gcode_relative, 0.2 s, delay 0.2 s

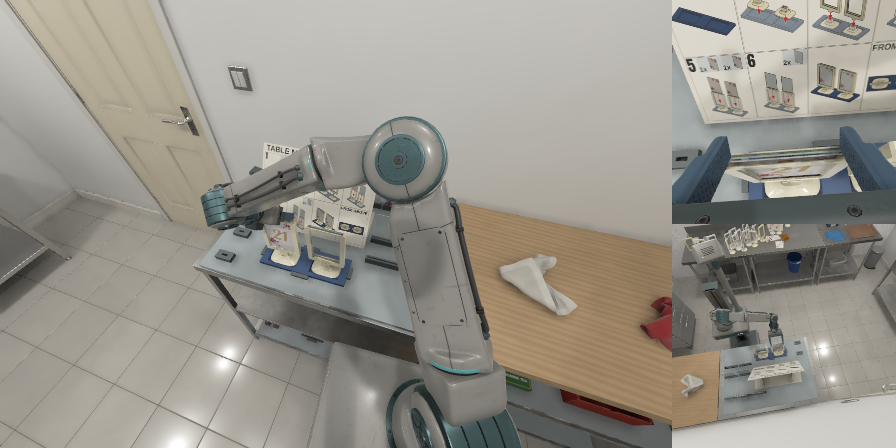R 426 460 240, 68 -3 -73, -5 -100 0, 89. Base. Camera -1 171 747, 64 16 -75, 25 -97 0

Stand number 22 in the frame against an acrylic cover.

G91 G1 X34.7 Y-26.2 Z12.6 A-0.2 B-3.6 C6.6 S69.6
